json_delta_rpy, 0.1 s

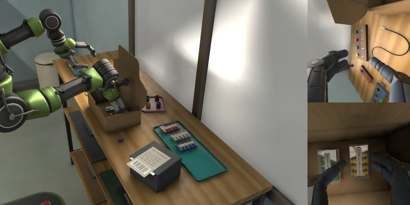R 487 -42 30, 33 -4 -94, 0 -100 4, 51, tips 0 -34 146, 12 33 147, -12 34 147. L 454 221 161, 81 0 -59, -59 0 -81, 44, tips 0 32 145, 12 -30 146, -12 -30 146. Base. Camera 117 -989 682, 42 75 -51, 88 -47 3

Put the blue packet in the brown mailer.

{"right": {"position": {"x": -1.9, "y": 0.1, "z": 8.0}, "grip": 0.41}, "left": {"grip": 0.36}}
